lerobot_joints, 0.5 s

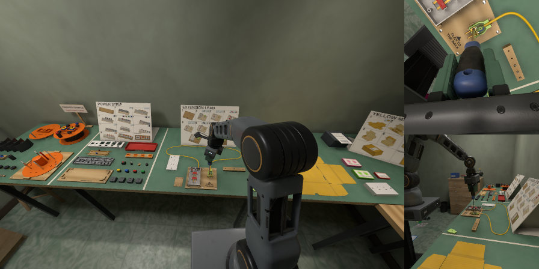R joints -9 17 111 11 46 119, 482 92 193, 7 15 -99, 89 -45 0, 31. Torso joints 508. Base. Camera 24 162 745, 75 -4 -65, -6 -100 0
{"j1.pos": -9.0, "j2.pos": 17.4, "j3.pos": 111.3, "j4.pos": 10.7, "j5.pos": 46.4, "j6.pos": 118.5, "grip.pos": 33, "t1.pos": 508.4, "forward.pos": 0.0, "left.pos": 0.0, "turn_left.pos": 0.0}

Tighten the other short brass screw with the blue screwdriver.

{"j1.pos": -8.4, "j2.pos": 18.6, "j3.pos": 108.4, "j4.pos": 11.5, "j5.pos": 51.2, "j6.pos": 99.5, "grip.pos": 23, "t1.pos": 508.4, "forward.pos": 0.0, "left.pos": 0.0, "turn_left.pos": 0.0}
